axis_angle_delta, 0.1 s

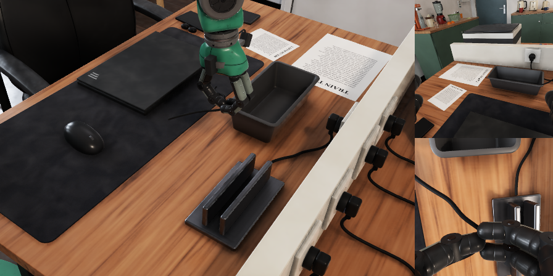R 680 -343 142, 11 -8 -99, 41 -90 11, 0, tips 0 -7 130, 12 2 130, -12 3 131. L 654 89 296, 78 -59 -22, -63 -76 -16, 126, tips 0 75 145, 12 -74 147, -12 -74 147. Camera 263 -937 683, 41 64 -65, 86 -50 5

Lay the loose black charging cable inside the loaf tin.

right position: 5.2 1.1 0.5; rotation: -0.18 -0.84 -0.52 4.0; thumb: 0.0 1.4 -1.1; index: 0.0 -1.1 -0.7; middle: 0.0 -1.3 -0.9
left position: 0.0 0.0 0.0; rotation: -0.40 0.09 -0.91 0.1
